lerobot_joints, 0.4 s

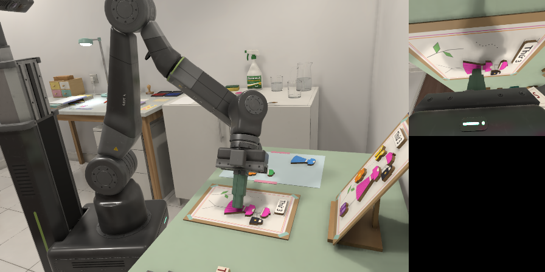R joints 1 25 107 -36 65 129, 413 -178 22, -18 -53 -83, 94 -34 1, 0. Torso joints 245. Base. Camera 414 -759 391, -10 94 -33, 99 7 -10
{"j1.pos": 1.1, "j2.pos": 24.8, "j3.pos": 107.0, "j4.pos": -36.0, "j5.pos": 64.9, "j6.pos": 129.2, "grip.pos": 0, "t1.pos": 245.4, "forward.pos": 0.0, "left.pos": 0.0, "turn_left.pos": 0.0}

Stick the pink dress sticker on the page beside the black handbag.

{"j1.pos": 0.9, "j2.pos": 23.7, "j3.pos": 106.4, "j4.pos": -35.3, "j5.pos": 66.2, "j6.pos": 128.0, "grip.pos": 0, "t1.pos": 244.6, "forward.pos": 0.0, "left.pos": 0.0, "turn_left.pos": 0.0}
